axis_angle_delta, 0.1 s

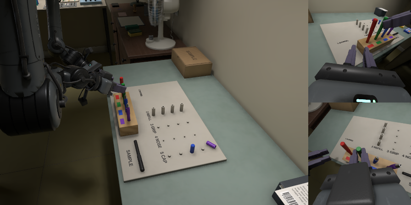R 199 31 923, 69 43 -58, 53 -85 0, 14. L 152 174 878, 77 -55 -34, -58 -81 0, 25. Base. Camera 176 -724 1409, 17 78 -60, 98 -20 0

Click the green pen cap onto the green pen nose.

right position: 0.1 0.1 -0.6; gripper: 0.0
left position: 0.0 0.0 0.0
base: 0.0 0.0 0.0
